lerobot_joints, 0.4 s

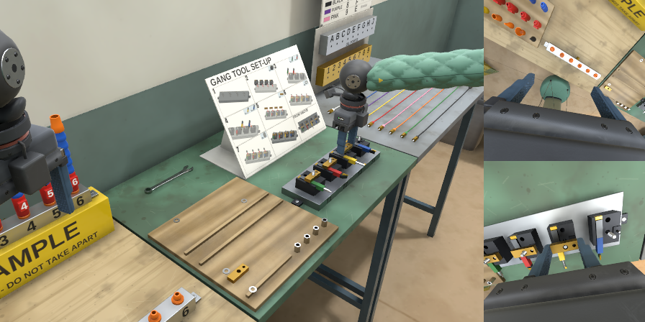R joints 51 104 -64 101 -84 76 16, 497 -831 941, 0 0 -100, -30 -95 0, 49. L joints 107 28 -88 98 -74 98 -109, 743 6 1207, 0 0 -100, 0 -100 0, 110. Torso joints 643. Camera 350 268 1559, 33 -78 -53, -92 -40 0
{"right_j1.pos": 50.9, "right_j2.pos": 104.1, "right_j3.pos": -63.8, "right_j4.pos": 101.0, "right_j5.pos": -83.6, "right_j6.pos": 76.2, "right_j7.pos": 15.9, "right_grip.pos": 45, "left_j1.pos": 107.3, "left_j2.pos": 28.3, "left_j3.pos": -87.8, "left_j4.pos": 98.0, "left_j5.pos": -73.6, "left_j6.pos": 97.8, "left_j7.pos": -108.8, "left_grip.pos": 100, "t1.pos": 642.6}

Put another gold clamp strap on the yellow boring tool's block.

{"right_j1.pos": 50.4, "right_j2.pos": 103.9, "right_j3.pos": -64.4, "right_j4.pos": 101.0, "right_j5.pos": -83.9, "right_j6.pos": 75.0, "right_j7.pos": 16.0, "right_grip.pos": 41, "left_j1.pos": 107.3, "left_j2.pos": 28.3, "left_j3.pos": -87.8, "left_j4.pos": 98.1, "left_j5.pos": -73.6, "left_j6.pos": 97.8, "left_j7.pos": -108.8, "left_grip.pos": 100, "t1.pos": 642.6}
